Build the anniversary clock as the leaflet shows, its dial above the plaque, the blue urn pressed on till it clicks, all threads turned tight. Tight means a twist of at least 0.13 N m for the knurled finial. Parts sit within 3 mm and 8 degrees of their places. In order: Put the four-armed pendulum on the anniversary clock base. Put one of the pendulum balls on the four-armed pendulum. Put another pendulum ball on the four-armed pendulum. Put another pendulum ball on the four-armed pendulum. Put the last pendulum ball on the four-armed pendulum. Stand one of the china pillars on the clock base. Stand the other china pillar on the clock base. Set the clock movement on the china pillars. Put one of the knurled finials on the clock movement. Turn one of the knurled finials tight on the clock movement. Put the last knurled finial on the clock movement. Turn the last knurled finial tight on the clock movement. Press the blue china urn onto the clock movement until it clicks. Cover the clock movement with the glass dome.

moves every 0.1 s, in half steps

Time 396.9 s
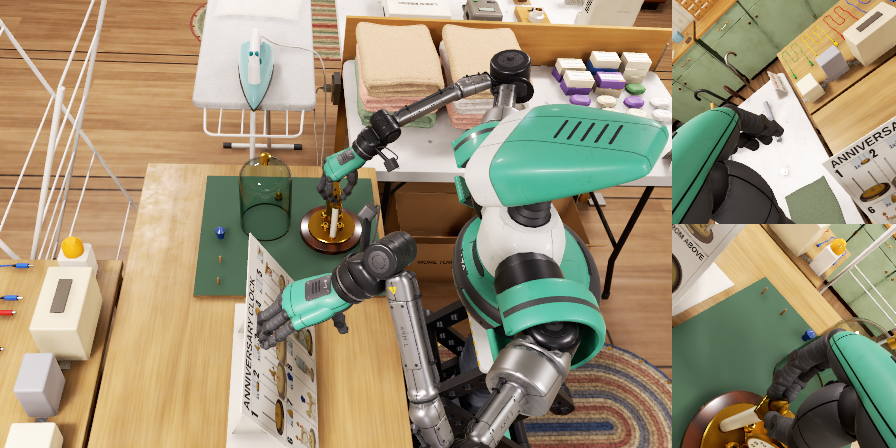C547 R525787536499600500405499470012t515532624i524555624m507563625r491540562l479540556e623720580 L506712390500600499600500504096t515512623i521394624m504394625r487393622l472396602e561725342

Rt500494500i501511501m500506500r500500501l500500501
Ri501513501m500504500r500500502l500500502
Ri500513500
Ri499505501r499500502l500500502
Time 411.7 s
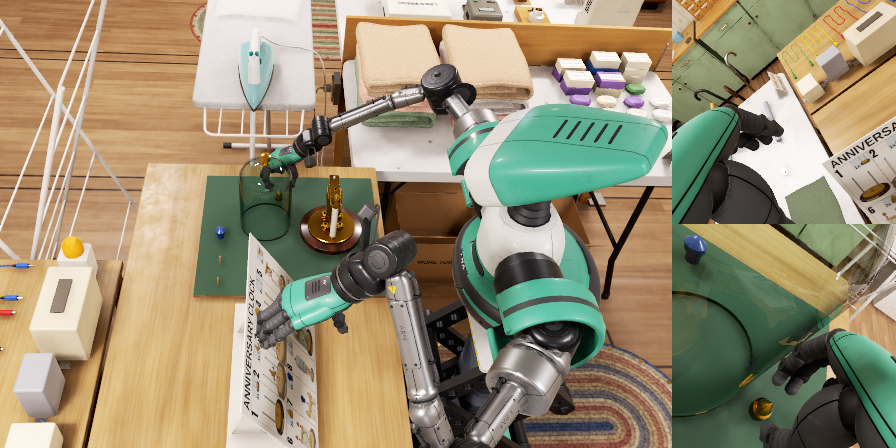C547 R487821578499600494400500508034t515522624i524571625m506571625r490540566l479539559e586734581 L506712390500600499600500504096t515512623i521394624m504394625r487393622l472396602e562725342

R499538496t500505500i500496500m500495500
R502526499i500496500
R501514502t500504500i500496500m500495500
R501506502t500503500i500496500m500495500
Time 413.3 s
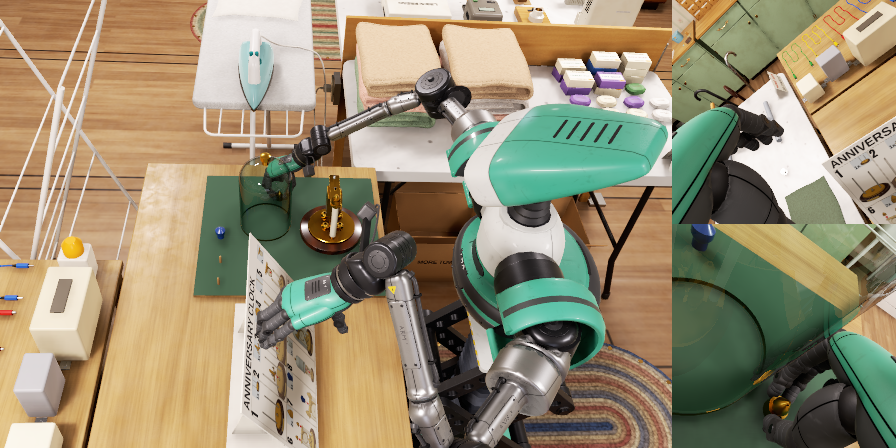C547 R486828576499600494400500509015t515530624i523558625m506561625r490540564l479540557e583736580 L506712390500600499600500504096t515512623i521394624m504394625r487393622l472396602e561725342

R501456502t501509498i499495498m499495498r500500497l501500498
R501438502r500500497l501501498
R501430502r500500497l500501498
R504426502t500509498r500500497l500500498
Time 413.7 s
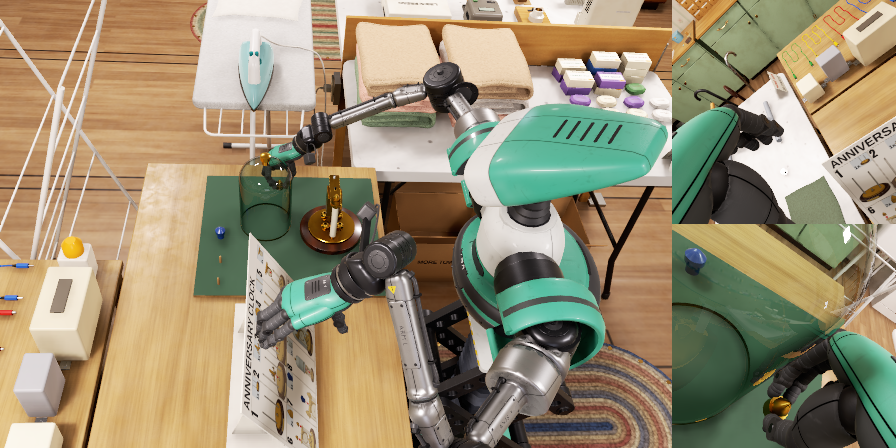C547 R486815576499600494400500509014t515530624i523557625m506560625r490540560l479540555e588732582 L506712390500600499600500504096t515512623i521394624m504394625r487393622l472396602e561725342

R501426502
R501428502r500501498l500501498
R501428502t500511497i499495498m500494498l500501498
R501428502t501513496i499494498r499501498
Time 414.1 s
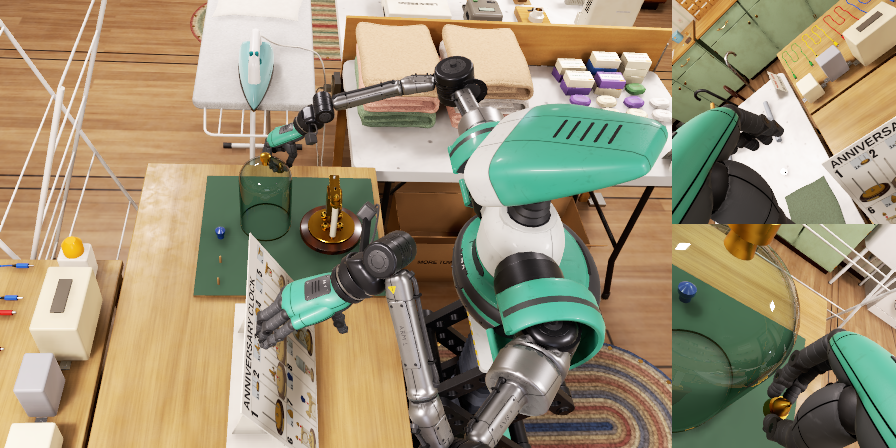C547 R486799577499600494400500509014t515530624i523557625m506560625r491541558l479541552e593728583 L506712390500600499600500504096t515512623i521394624m504394625r487393622l472396602e561725342

R501428502t500511497r499501498l500501498
R504428502t500509498i500496499m500495498
R506430498r500502499
R521442492500498500500
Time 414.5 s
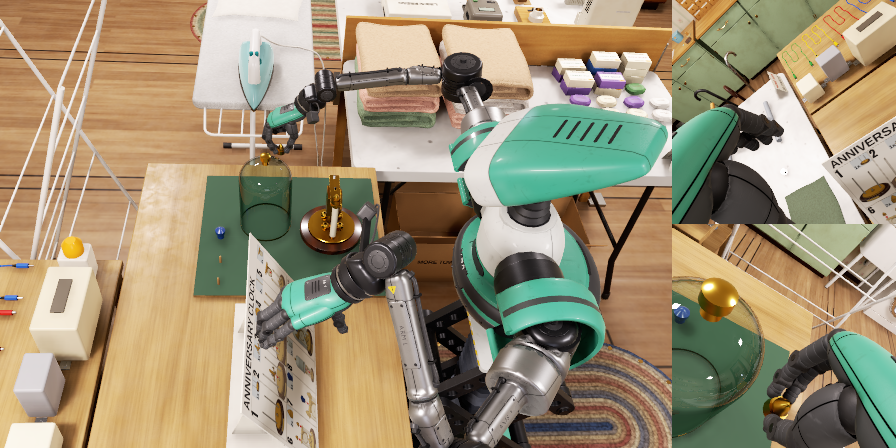C547 R487785576499600494400500508014t515530624i524557625m506560625r490541556l478542551e596726583 L506712390500600499600500504096t515512623i521394624m504394625r487393622l472396602e561725342

R542456483499496498500e541492503
R569472473497492500500e564490501
R588486462498488501500t500510497e583486496
R598494458500488500500t500512496i499495498m500494497e591482490
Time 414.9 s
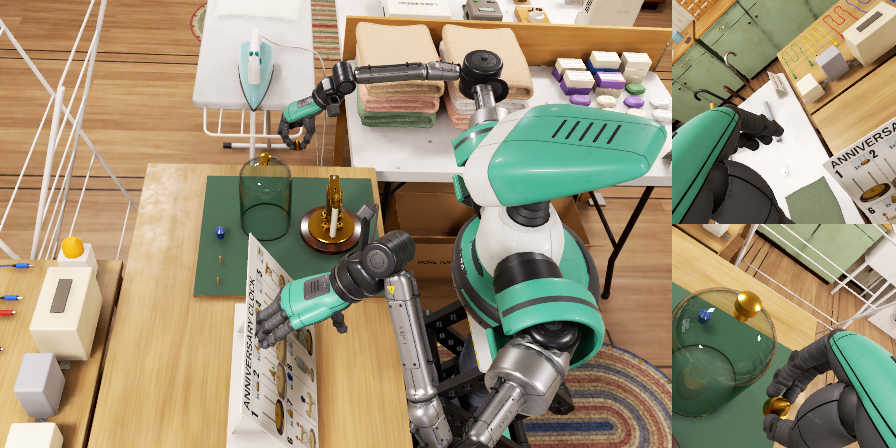C547 R500775570499600494400499503014t515530624i524557625m506560625r490543556l478542550e609723583 L506711390500600499600500504096t515512623i521394624m504394625r487393622l472396602e561724342

R599508457499488498500t501513496i499494498m500493497
R586518462497490500500
R570530470499492498500
R543540484499494498500
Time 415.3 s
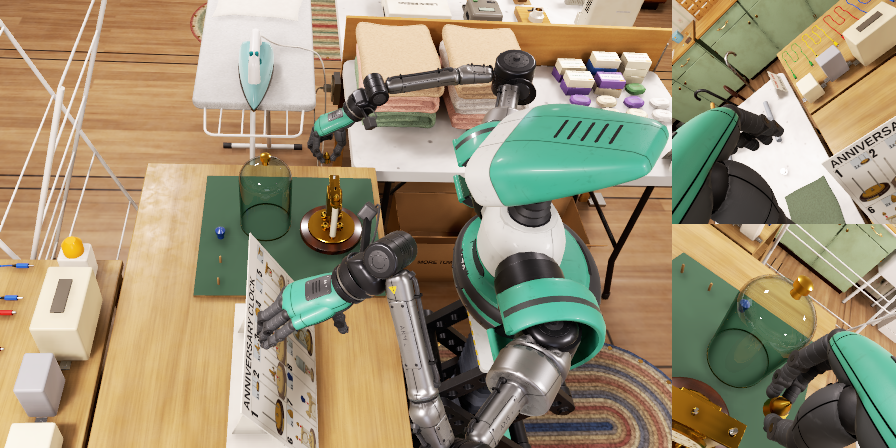C547 R518778562500600494400499496013t515531624i524557625m506560625r490543556l478542550e626719579 L506712390500600499600500504096t515512623i521394624m504394625r487393622l472396602e562725342

R518544495t501510497i498496498m500494497
R506530501t500508498i499497499m500495498
R501512502
hold
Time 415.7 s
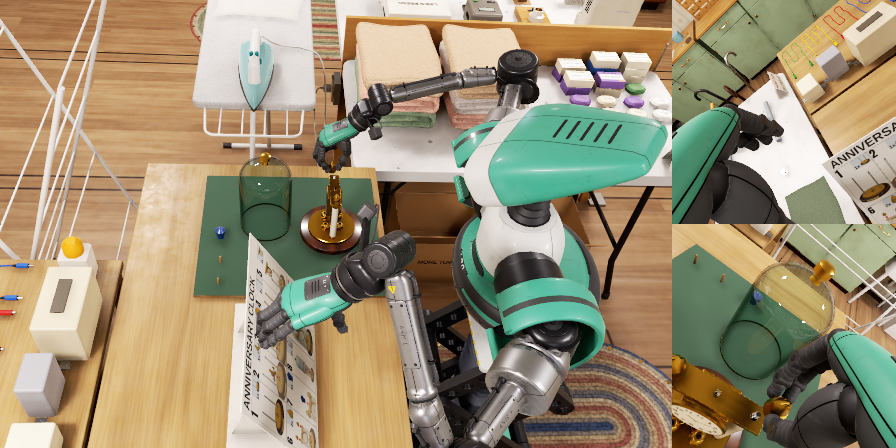C547 R521784561500600494400500494014t515530624i524557625m506560625r490543556l478542550e627719579 L506712390500600499600500504096t515512623i521394624m504394625r487393622l472396602e561725342

hold
R506504498
R510506493503500500500
R512508489504500502500
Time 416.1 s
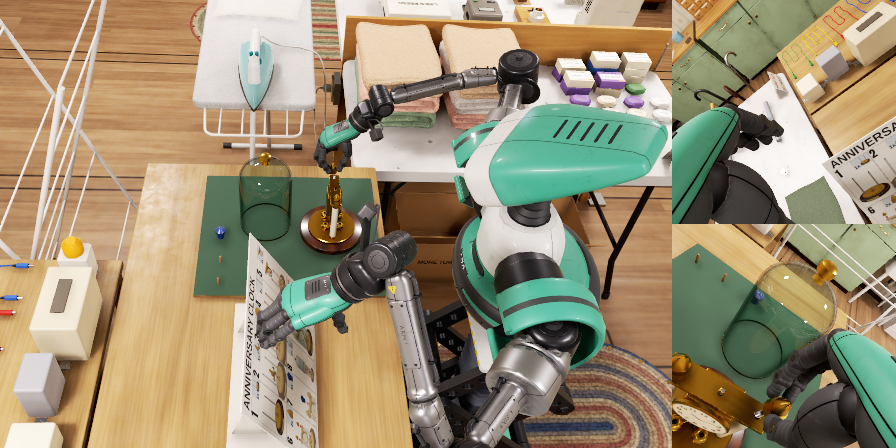C547 R521784560500600494400500494014t515530624i524557625m506560625r490543556l478542550e628718578 L506712390500600499600500504096t515512623i521394624m504394625r487393622l472396602e561725342

R510508490
R507508495501500502500
R503510500
R501510504
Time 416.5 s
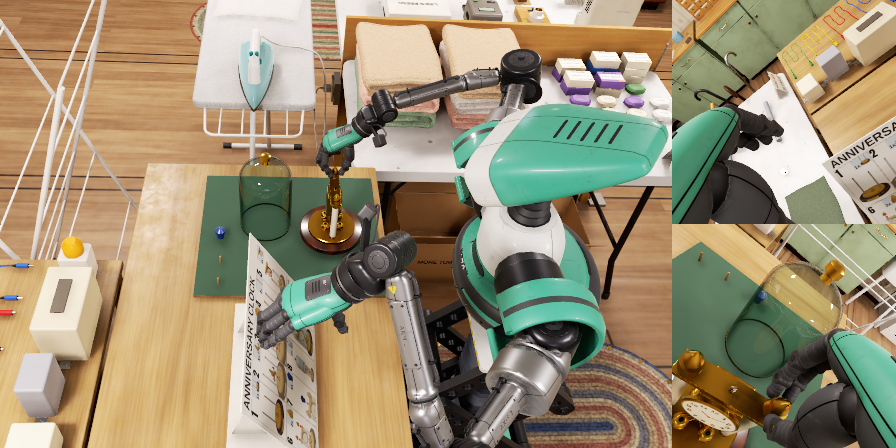C547 R523786558499600496400499494014t515530624i524557625m506560625r490543556l478542550e628718578 L506712390500600499600500504096t515512623i521394624m504394625r487393622l472396602e562725342

R499508506
R500508503
R501508502
R501506502
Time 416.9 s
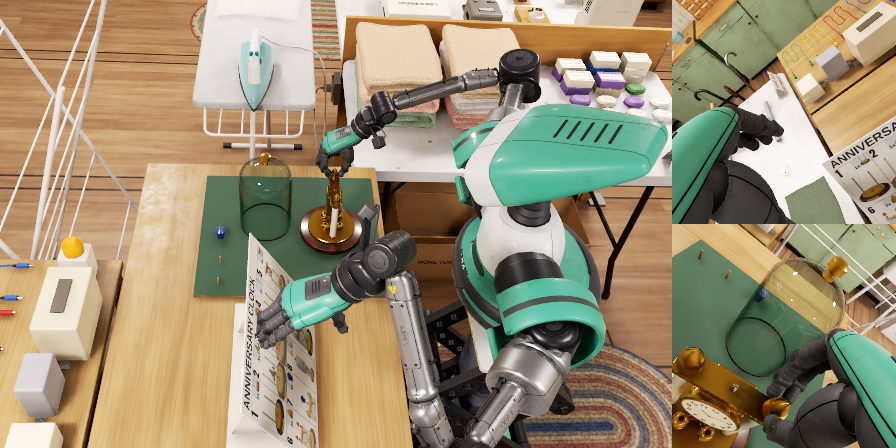C547 R523787559499600496400499494014t515530624i524557625m506560625r490543556l478542550e628718578 L506712390500600499600500504096t515512623i521394624m504394625r487393622l472396602e561725342

Rt501510497
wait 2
R501506502t501511497i499496499
R501510502
Rt501512497m500495498
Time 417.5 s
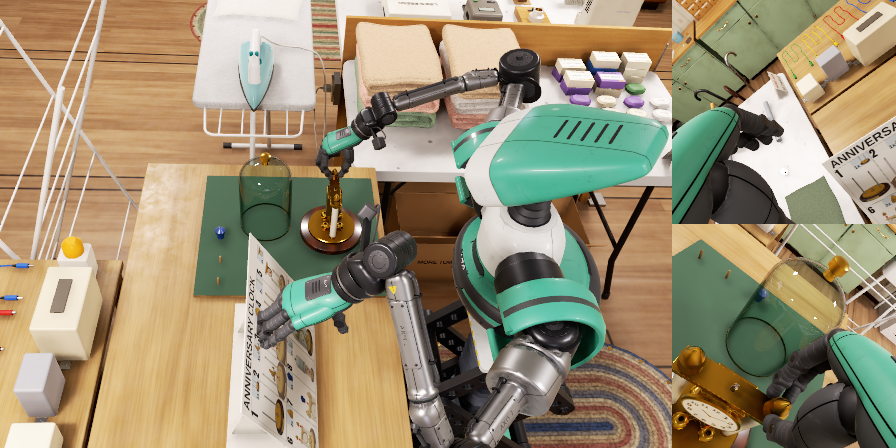C547 R522788558499600496400498494013t515530624i524556625m506560625r490543556l478542550e628718578 L506711390500600499600500504096t515512623i521394624m504394625r487393622l472396602e562725342

Rt501514496i499495498m500494498
Rt501516496
Rt501517495i499494498m499493497
Rt501513497i499496499m500495498
Rt500504499i500499500m500498500
Rt500499500i500501500m500501500
Rt500498500i500501500m500501500
Rt500498500i500502500m500502500
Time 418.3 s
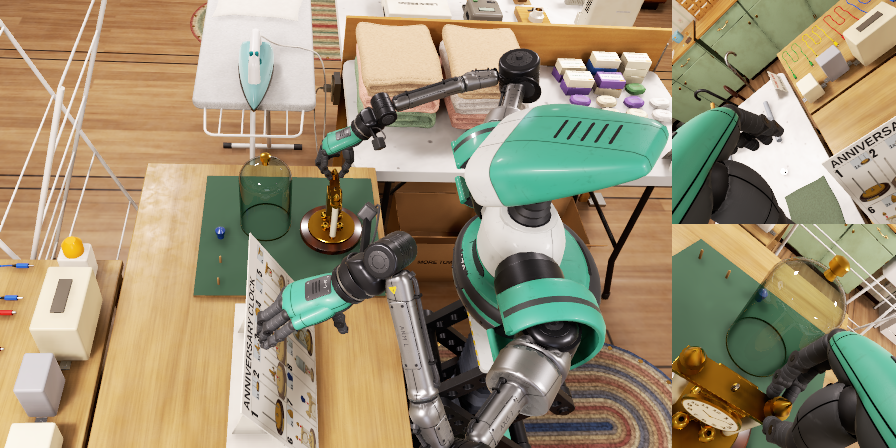C547 R522788558499600496400498494015t515528624i524557625m506560625r490543556l478542550e628718578 L506712390500600499600500504096t515512623i521394624m504394625r487393622l472396602e562725342

Rt500498500i500503500m500503500
Rt500496500i500507500m500506500r500499501l500499501
Ri500509500r500497503l501497503
Rt500499500r500498506l500499504
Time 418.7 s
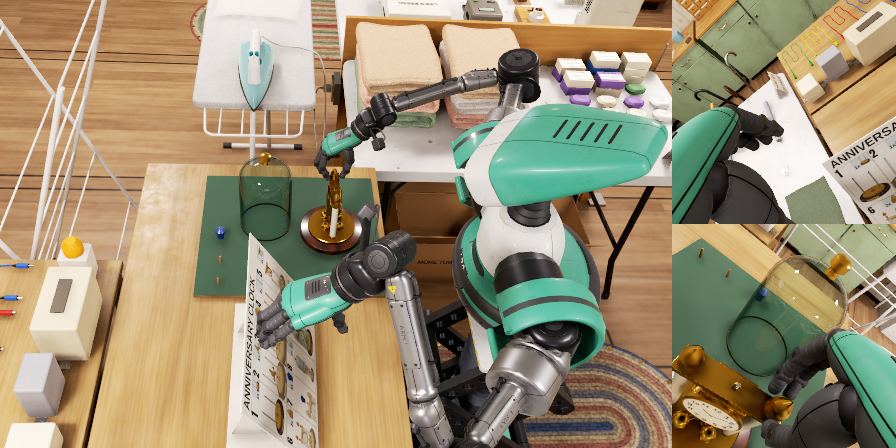C547 R522788558499600496400499494023t515525624i524562625m506565625r490542556l478541551e628718578 L506712390500600499600500504096t515512623i521394624m504394625r487393622l472396602e561725342

Rt500501500m500502500r500499504l501498504
Rr500500503l500499505
Rr500500502
Rr500500502l500500503
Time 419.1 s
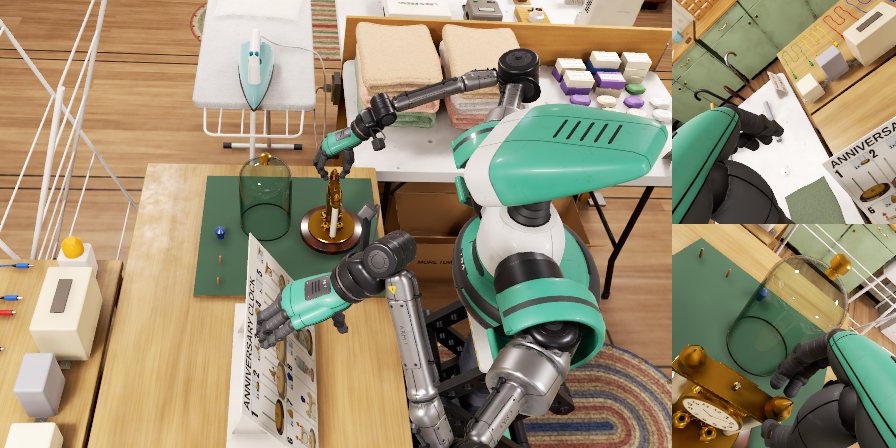C547 R522788558499600496400499494027t515525624i524567625m506568625r490540562l478539557e628718578 L506712390500600499600500504096t515512623i521394624m504394625r487393622l472396602e561725342

R504498502504500499500r500500502
R507494503509494499500r500500502l501500502
R507496503506468498500r500500502e503506500
R504502502502442499500r500500502
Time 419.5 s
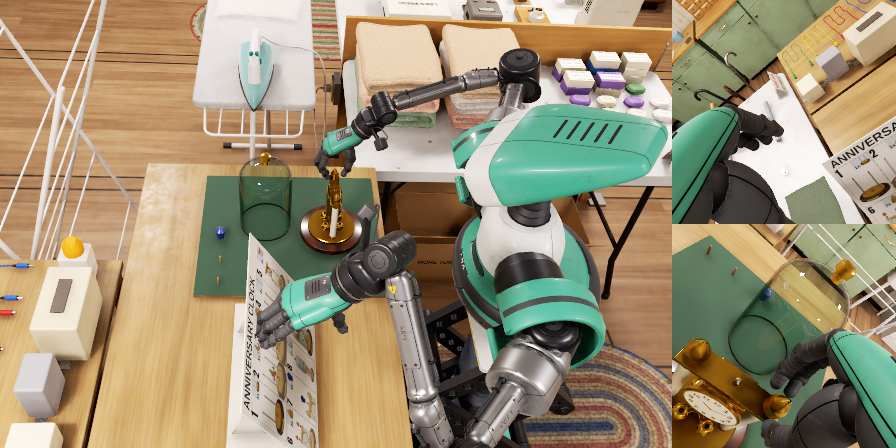C547 R523787559500600500401500484027t515525624i524567625m506568625r490540564l479539559e628718578 L506712390500600499600500504096t515512623i521394624m504394625r487393622l472396602e561725342

R501502504500428500500
R500502503500416500500
R498502501498406501500
R500502500498398501500
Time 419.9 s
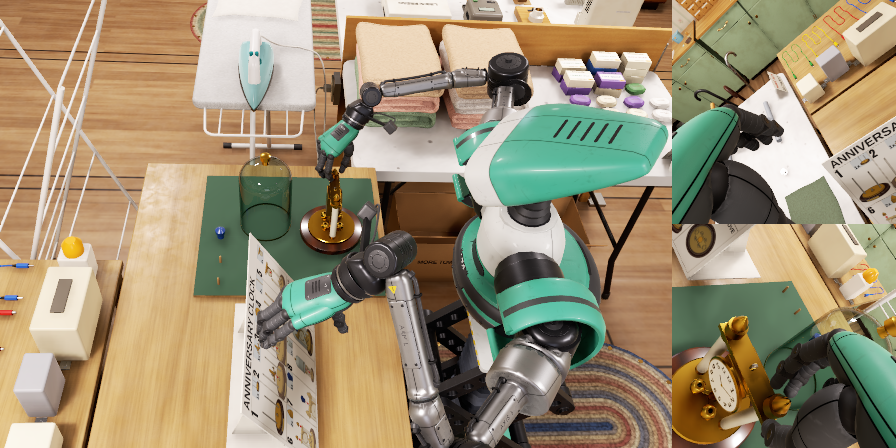C547 R523787559500600500428500431027t515525624i524567625m506568625r490540566l479539560e621723581 L506712390500600499600500504096t515512623i521394624m504394625r487393622l472396602e562725342

R501502502498392501500
R501504502500388500500
R500504500500388500500
R500504500502388499500
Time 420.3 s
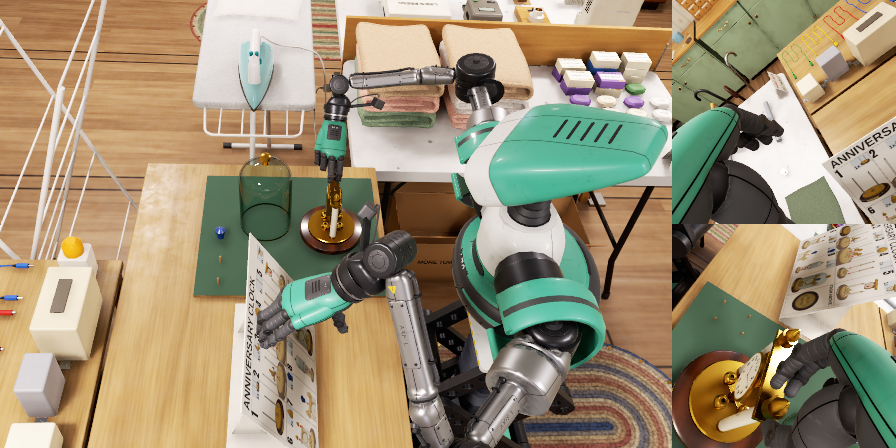C547 R523787559499600500491499400027t515525624i524567625m506568625r490540566l479539560e601726583 L506712390500600499600500504096t515512623i521394624m504394625r487393622l472396602e562725342

R503502500502388499500
R504504502502388499500
R502504503503388500500e424504485
R501504502503388500500
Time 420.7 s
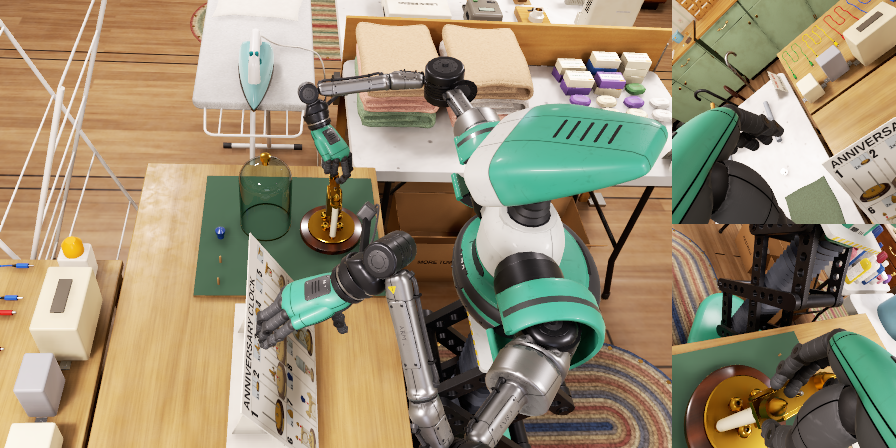C547 R523787559499600499575500434027t515525624i524567625m506568625r490540566l479539560e584728581 L506712390500600499600500504096t515512623i521394624m504394625r487393622l472396602e562725342

R501502502503388500500t500501500
R501504502502396499500t500505500i500496500m500496500e462488488
R501504502503408500500e475472493
R502502503503420500500t500504500i500496500e484470494
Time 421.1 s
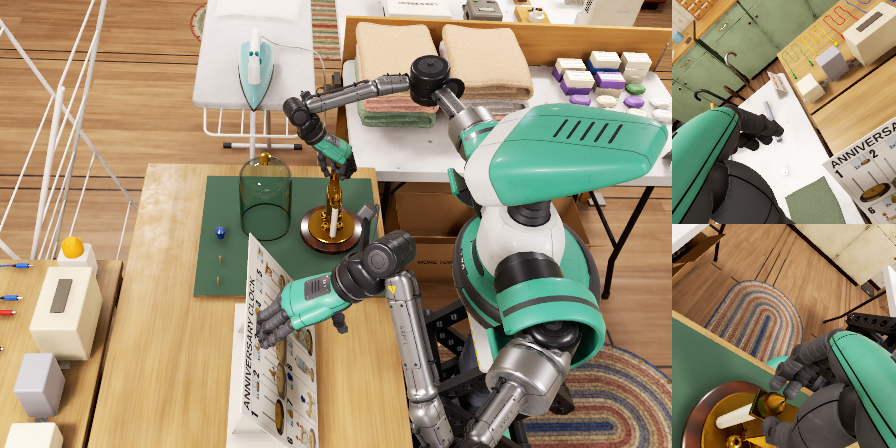C547 R523787559500600499600501505021t515529624i524565625m506565625r490540566l479539560e576725578 L506712390500600499600500504096t515512623i521394624m504394625r487393622l472396602e562724342

R502504503502450499500t500504500i500496500m500496500
Rt500499500i500496500m500496500
Ri499500500m500496500
R501504502500508500500m500496500
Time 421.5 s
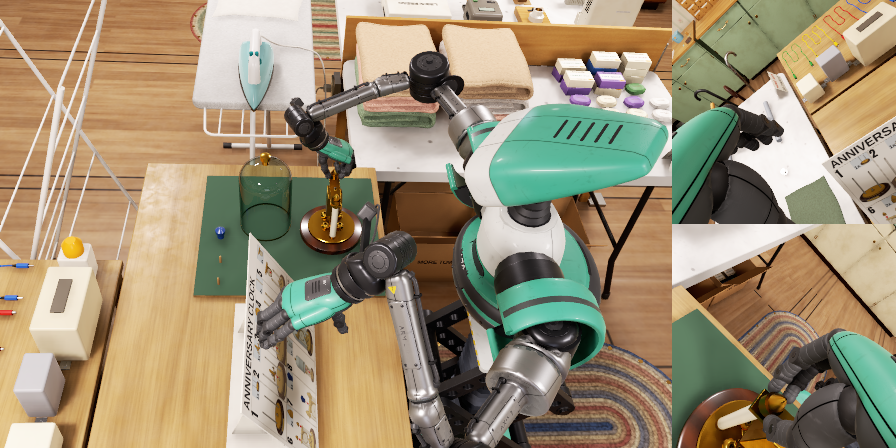C547 R523787559500600500596500527018t515529624i524562626m506561625r490540566l479539560e575724578 L506712390500600499600500504096t515512623i521394624m504394625r487393622l472396602e562724342

R501504502498546501500m500496501
R501502502500588503500m500496500
R502502503500608500500m500495500
R502502503499612498500t500501500m500499499
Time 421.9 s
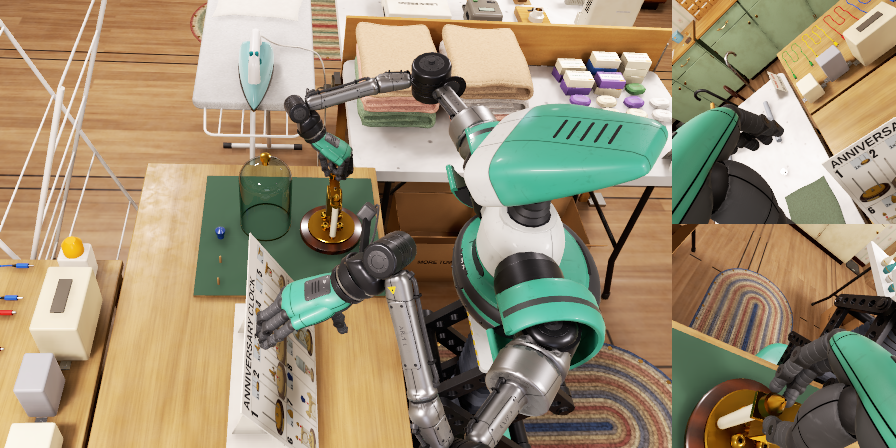C547 R523787559500600500596500473017t515528624i523564625m506557626r490540566l479539560e577725579 L506712390500600499600500504096t515512623i521394624m504394625r487393622l472396602e562725342

R502502503500612500500t501506499i500497500m500497499l500500499
R502502506500612500500t502511497i500495498m500495497r500500497l500500498
R503502505498612501500t503514496i500494498l501500497
R505502504498614501500t503512497m499495498r500500497
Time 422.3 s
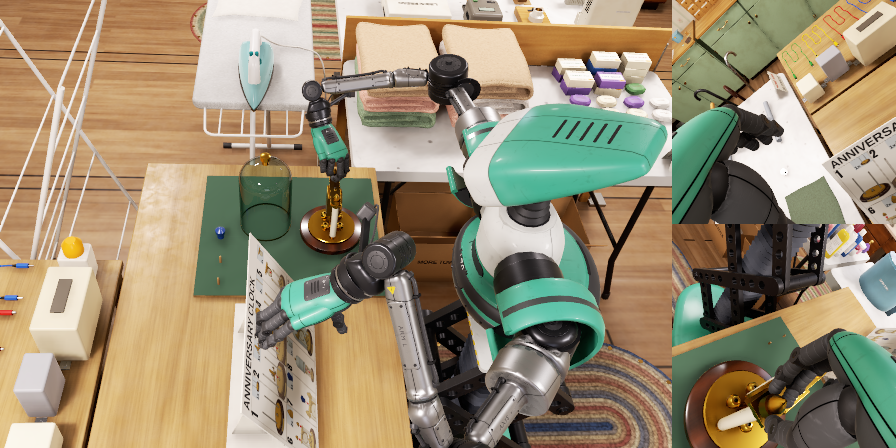C547 R523787559500600500544500410014t513530624i523561624m507556625r490540564l479539558e590727582 L506712390500600499600500504096t515512623i521394624m504394625r487393622l472396602e562725342

R507502503498614501500t503512497m499494497r500500497l501501497e603522508 Le500502500
R507502503498612501500t504512497r500500497
R507502503498612501500l500500498e608528490
R508502501500612500500t505512497r500500497l500500498
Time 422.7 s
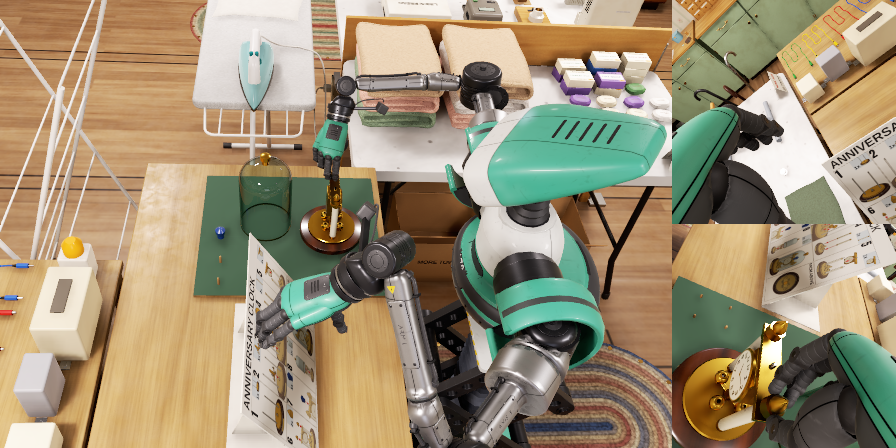C547 R523787559500600500472500404013t513531624i524561624m506557625r490540561l479540555e611732583 L506712390500600499600500504096t515512623i521394624m504394625r487393622l472396602e561725342

R507502500500610500500
R507502500500606500500i499496499m500493497r500501497l500501498e581500479
R509502499501598502500
R508502497501590502500e541488486
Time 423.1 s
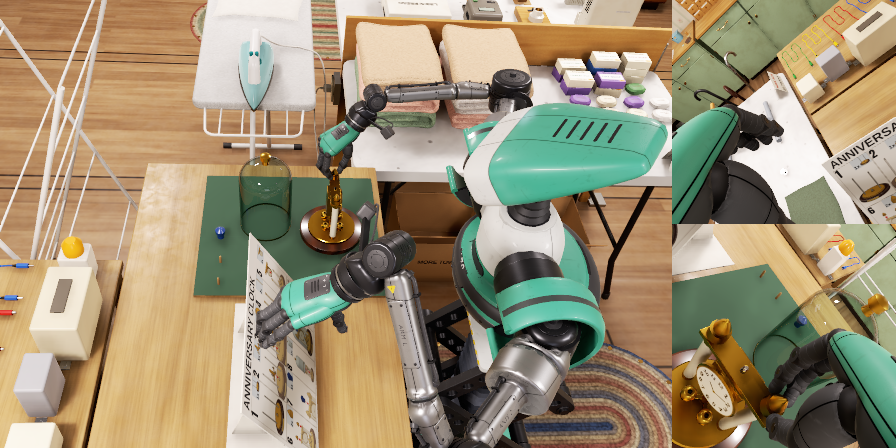C547 R523787560500600500408500461013t513532624i524562625m506557625r491541558l479540553e628732579 L506712390500600499600500504096t515512623i521394624m504394625r487393622l472396602e562724342

R507502495500586500500t506510497r499501499l500501499e526500492
R507502495500590500500e503510498
R505502494500594500500e483512507
R504502492500600500500i499494498r500501499l500501499e452506519
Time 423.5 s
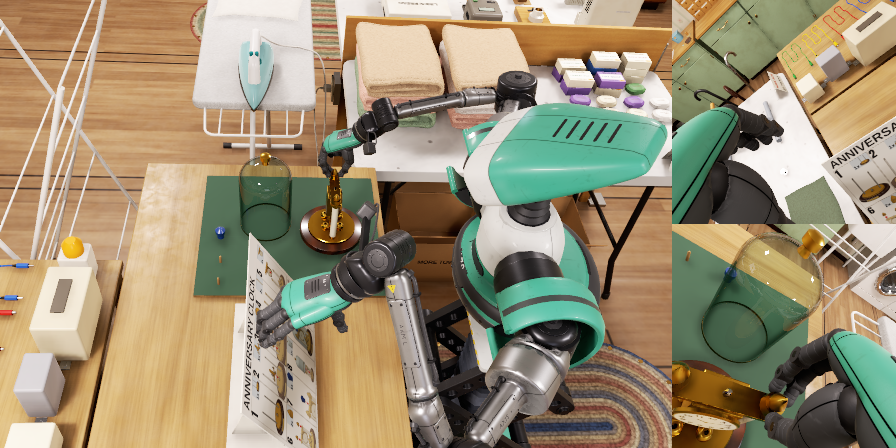C547 R523787560500600499402501519013t515532624i524562625m506558625r490541557l478541552e629733578 L506712390500600499600500504096t515512623i521394624m504394625r487393622l472396602e561724342

R503502493502606499500e419498523
R501502494502610499500
R500502493502612499500
R500500493502612499500
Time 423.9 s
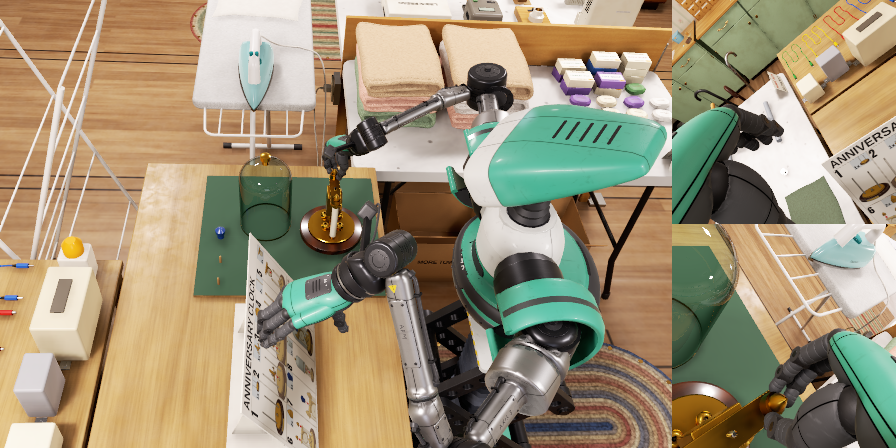C547 R524787560500600499455501589013t515532624i524562625m506557625r490542556l478542551e608731583 L506711390500600499600500504096t515512623i521394624m504394625r487393622l472396602e561725342

R498500494502606499500t502508498i499495499m499494498r500501500
R498500497502568499500t501503499i500498499m500498499
R498500497502526499500t500499500i500501500m500501500r500499500
Rr500499500
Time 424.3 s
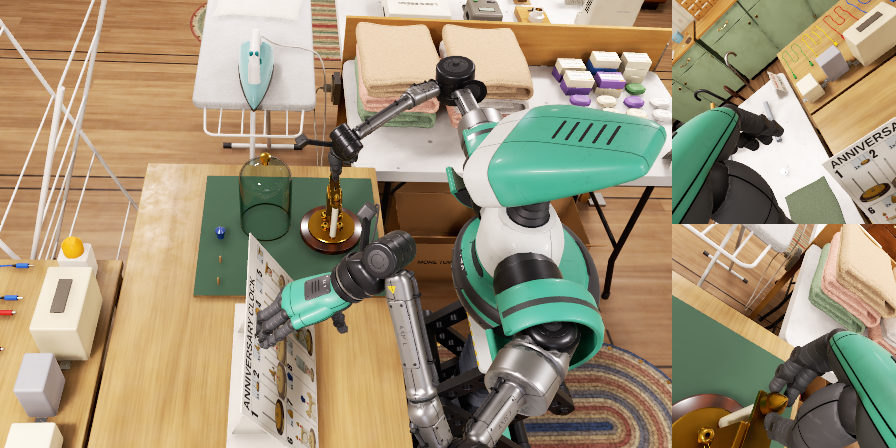C547 R524787559500600500504500600014t515532624i524563625m506558626r490543556l478542551e592728583 L506712390500600499600500504096t515512623i521394624m504394625r487393622l472396602e561725342

Rt500498500i500501500m500501499
Rt500497500i500502500m500501499
Rt500495500i500504500m500503499
Rt500498500m500503500
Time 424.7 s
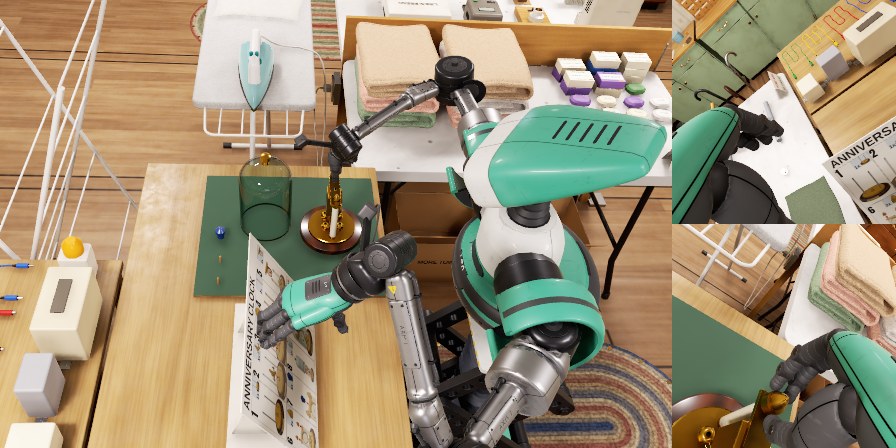C547 R523787559500600500505500600021t515528624i524566625m506562625r490542556l478542551e591728582 L506712390500600499600500504096t515512623i521394624m504394625r487393622l472396602e561725342

Rt500499500i500501500
Ri500498500m500501500
hold
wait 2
R501502504500492500500m500499500
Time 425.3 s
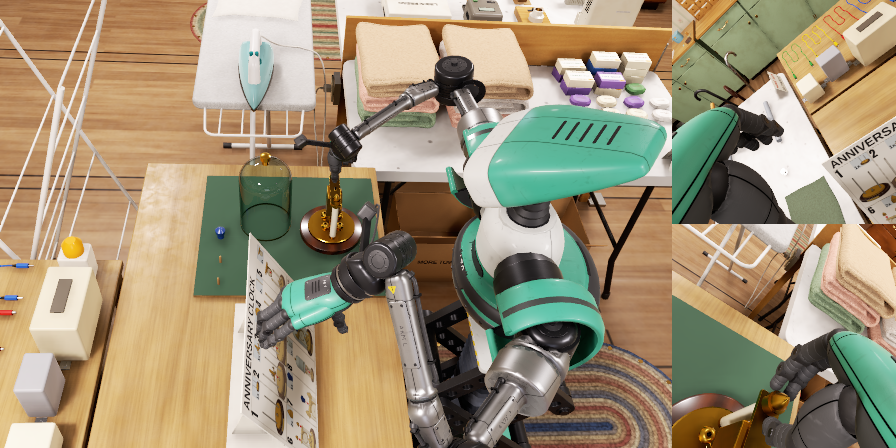C547 R523787559500600500505500600023t515527624i524566625m506564625r490542556l478542551e591728583 L506712390500600499600500504096t515512623i521394624m504394625r487393622l472396602e561725342

R501504504498454501500
R502504503498412501500
R504502502500392500500e621520495
R504502502501388502500
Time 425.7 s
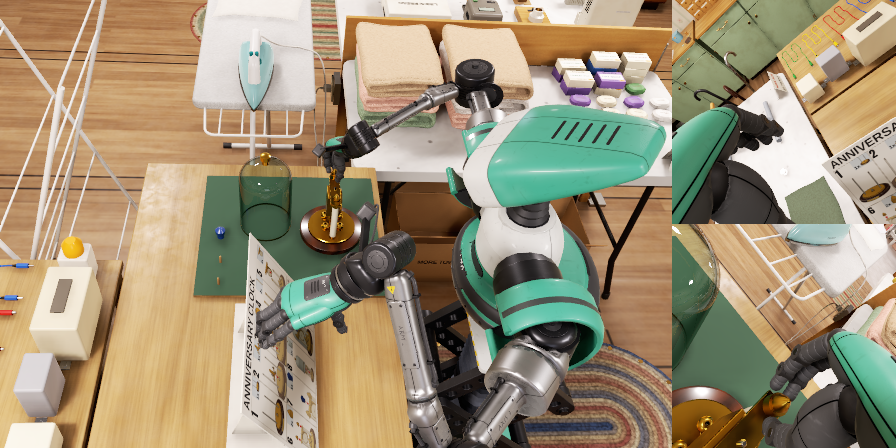C547 R523787559501600499452501588022t515527624i524566625m506563625r490542556l478542551e608730583 L506712390500600499600500504096t515512623i521394624m504394625r487393622l472396602e561725342

R501502502500388503500i500501500m500503500r500499502l500499502e625518475
R502502503498390501500t500499500m500505500r500500503l500499503
R501502502498396501500l501499502e567474480
R502502503500404503500r500500503l501499503e536448489
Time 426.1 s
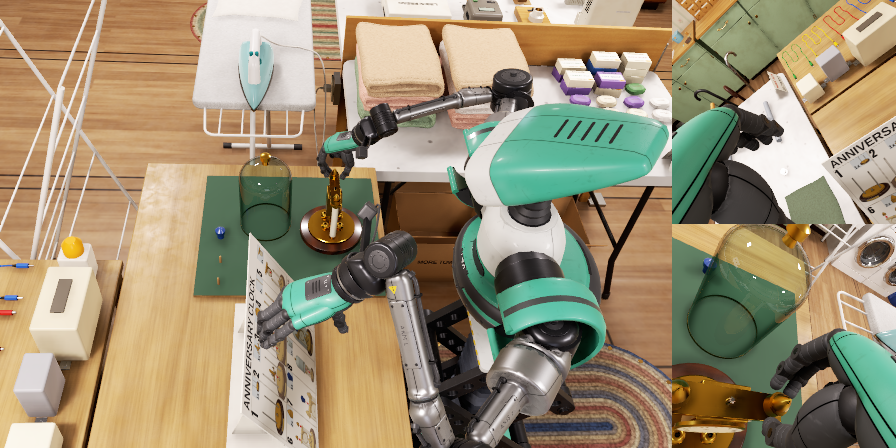C547 R523787559502600500403501526026t515527624i524567625m506567625r490542559l478541553e628730579 L506712390500600499600500504096t515512623i521394624m504394625r487393622l472396602e562724342

R501500504498412504500t500499501r500500503l501499504
R499502506498418501500r500500504l500499504
R499500506498420501500i500501500l500499504
R500502503498414501500l500500502
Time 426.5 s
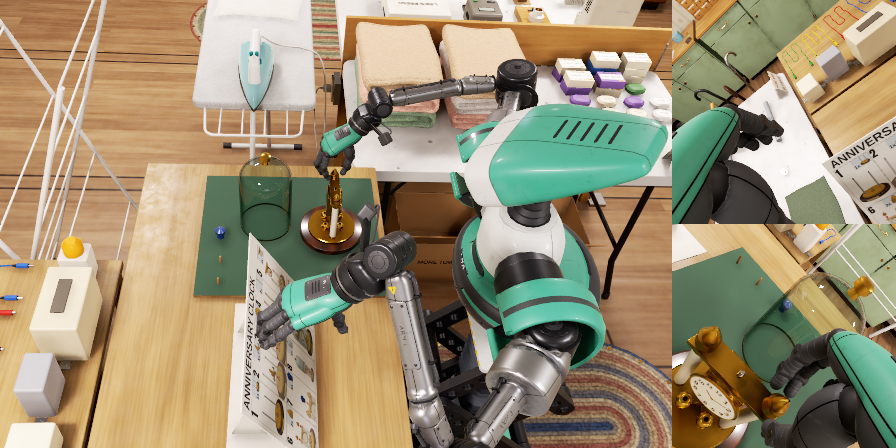C547 R523787559501600501407501464027t515526625i524567625m506568625r490541563l478539558e627725579 L506712390500600499600500504096t515512623i521394624m504394625r487393622l472396602e561725342

R500502500498406501500r500500502
R500502500498396501500l500500501
R501502502498390501500
R500502500500388500500r500499501
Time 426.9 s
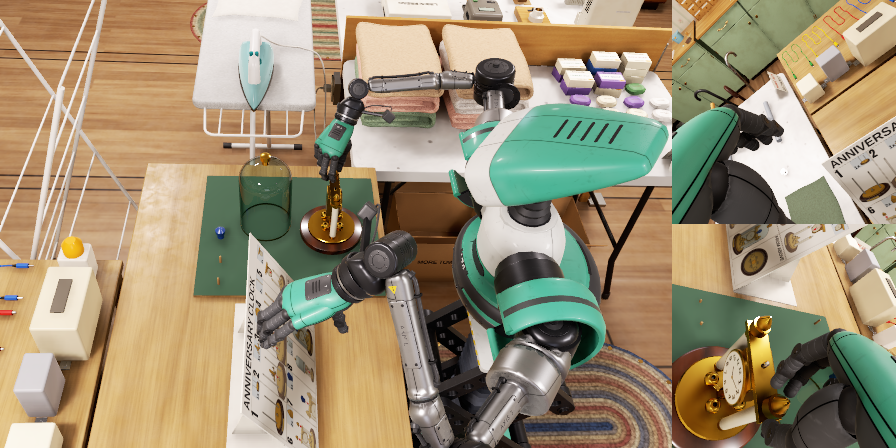C547 R523787559500600500448500415028t515526625i524568625m506568625r490541564l478539559e613728582 L506711390500600499600500504096t515512623i521394624m504394625r487393622l472396602e562725342

R500502500500388500500
R501504502500388500500r500499501
R501504502502388499500
R503504500502388499500t500506500i500495500m500495500
